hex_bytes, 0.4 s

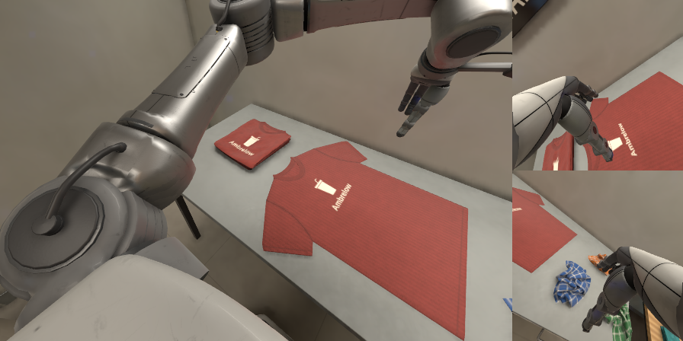R 639 283 -170, 0 100 0, 60 0 80, 104, tips 9 -10 133, 25 112 135, 7 113 135, -11 113 131. L 374 254 411, 0 100 0, -60 0 -80, 104, tips 9 10 133, 25 -112 135, 7 -113 135, -11 -113 131. Base. Head 37 46. Camera 1449, 0 72 70, 100 0 0

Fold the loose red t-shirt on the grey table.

7F47F380280080080000080080080080080080080080080080080080080C80D7F88008008000008008008008008008008008008008008008008798A27EF800800
